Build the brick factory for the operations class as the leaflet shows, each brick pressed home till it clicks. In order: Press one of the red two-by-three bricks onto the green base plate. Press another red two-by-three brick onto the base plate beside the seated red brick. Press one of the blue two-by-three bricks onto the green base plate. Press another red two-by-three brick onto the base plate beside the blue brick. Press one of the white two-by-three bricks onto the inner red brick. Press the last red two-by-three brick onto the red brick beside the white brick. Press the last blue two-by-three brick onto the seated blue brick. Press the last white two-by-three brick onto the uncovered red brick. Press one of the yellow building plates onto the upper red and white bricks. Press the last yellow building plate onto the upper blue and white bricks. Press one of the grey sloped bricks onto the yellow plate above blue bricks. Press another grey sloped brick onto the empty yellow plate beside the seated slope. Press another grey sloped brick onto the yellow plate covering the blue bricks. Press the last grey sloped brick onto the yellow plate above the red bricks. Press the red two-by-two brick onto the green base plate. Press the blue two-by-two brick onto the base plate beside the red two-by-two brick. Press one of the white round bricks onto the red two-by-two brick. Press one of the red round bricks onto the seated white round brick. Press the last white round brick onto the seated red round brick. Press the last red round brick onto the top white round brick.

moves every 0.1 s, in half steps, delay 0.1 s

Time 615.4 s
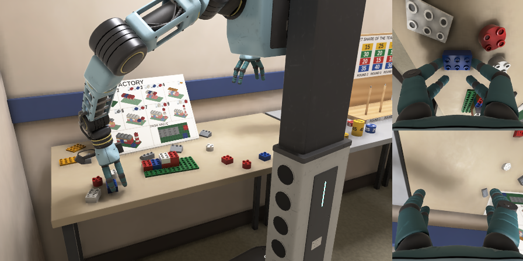C521 R556568575500600500416500445112t519434631i519566631m481566631r481434631e632522576 L437625462518598507464500593044t519529631i519469631m481476630r481524630e461519414

L502472501r500498500
L502464501i500508499m500501500
L502464501
L503474499
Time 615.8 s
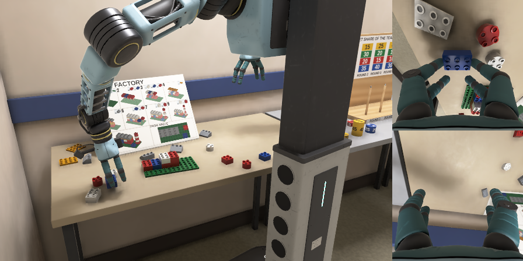C521 R556568575500600500416500445112t519434631i519566631m481566631r481434631e632522576 L437620462518598507464500593044t519529631i519469631m481477630r481522630e459514413

L503486499
hold
hold
hold
L501490509500506500500
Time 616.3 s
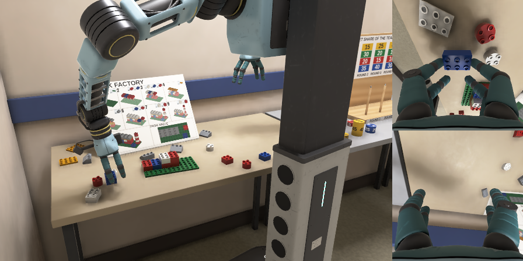C521 R556568575500600500416500445112t519434631i519566631m481566631r481434631e632522576 L437618462518598507464500593044t519529631i519469631m481478630r481522630e458510413

L499482521500514500500
L498470537500530500500
L499464546500544500500
L504458550500564500500
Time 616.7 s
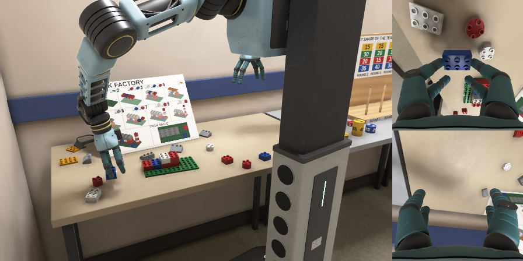C521 R556568575500600500416500445112t519434631i519566631m481566631r481434631e632522576 L437615466519598505475500597044t519529631i519469631m481478630r481522630e457510414

L511456548500578500500
L518458542500588500500
L520462534500594500500
L523466527500596500500
